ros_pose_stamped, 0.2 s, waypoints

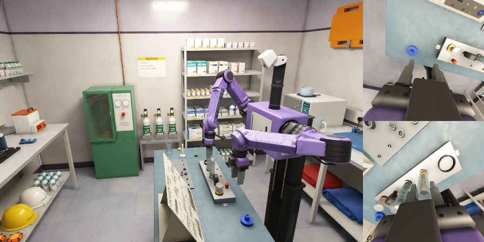R 397 -113 149, 0 0 -100, -53 -85 0, 34. L 400 260 213, 1 0 -100, 0 -100 0, 48. Base. Camera 850 1047 792, -22 -92 -32, -97 23 -1
right_pose: {position: {x: 0.3971, y: -0.1133, z: 0.1494}, orientation: {x: -0.962, y: 0.273, z: 0.002, w: 0.002}}
right_gripper: {position: 0.0342}
left_pose: {position: {x: 0.4002, y: 0.2599, z: 0.2131}, orientation: {x: 1.000, y: 0.000, z: 0.004, w: 0.002}}
left_gripper: {position: 0.0478}
base: {forward: 0.0000, left: 0.0000, turn_left: 0.000}

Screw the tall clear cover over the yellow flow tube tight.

right_pose: {position: {x: 0.3980, y: -0.1125, z: 0.1493}, orientation: {x: -0.863, y: 0.506, z: -0.002, w: -0.001}}
right_gripper: {position: 0.0000}
left_pose: {position: {x: 0.4003, y: 0.2596, z: 0.2129}, orientation: {x: 1.000, y: 0.000, z: 0.004, w: 0.002}}
